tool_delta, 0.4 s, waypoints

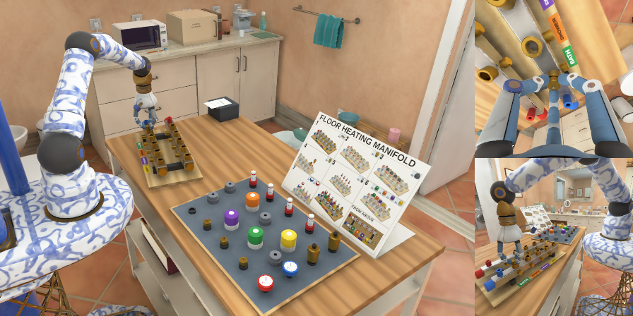R -362 698 1398, -1 100 0, -79 -1 61, 18, tips 0 -17 146, 15 8 146, -15 9 146. Base. Camera 801, 1 52 85, 100 -1 0

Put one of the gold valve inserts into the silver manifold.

R501500502500500500502t500499500i501501500m499501500 B500500500
